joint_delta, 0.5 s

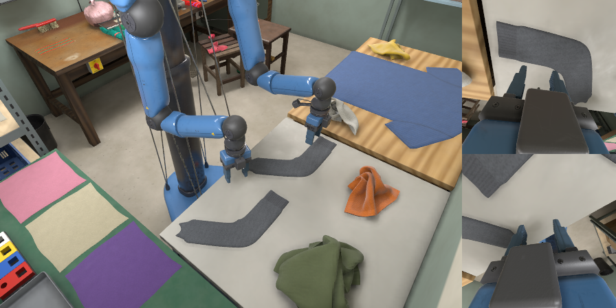R joints -8 -11 122 0 -110 36, 355 -179 224, 1 -1 -100, -47 -88 0, 56. L joints -10 11 100 0 -111 9, 488 146 237, 0 0 -100, -2 -100 0, 50. Torso joints 720. Base. Camera 780 -716 1047, -44 53 -72, 79 61 -3

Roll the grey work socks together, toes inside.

R357526457504517837500 L562514444495543431500
